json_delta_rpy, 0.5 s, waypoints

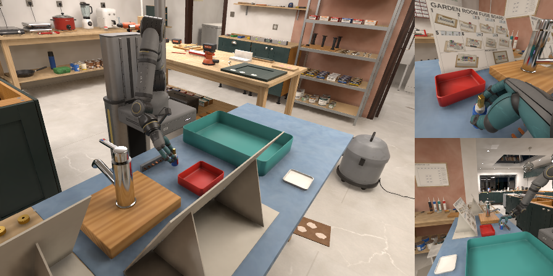R 411 -229 47, 52 40 -76, 61 -79 0, 18, tips 13 23 104, 20 53 105, 5 54 105. Base. Camera 972 -808 560, -52 71 -47, 79 61 6

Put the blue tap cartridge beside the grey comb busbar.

{"arm": {"position": {"x": 0.1, "y": 0.3, "z": -6.7}, "grip": 0.04, "thumb": {"thumb_x": 2.1, "thumb_y": 18.9, "thumb_z": -6.0}, "index": {"index_x": -0.6, "index_y": -9.4, "index_z": -2.7}, "middle": {"middle_x": -0.2, "middle_y": -9.5, "middle_z": -3.8}}, "base": {"forward": 0.1, "left": 0.0, "turn_left": 0.0}}
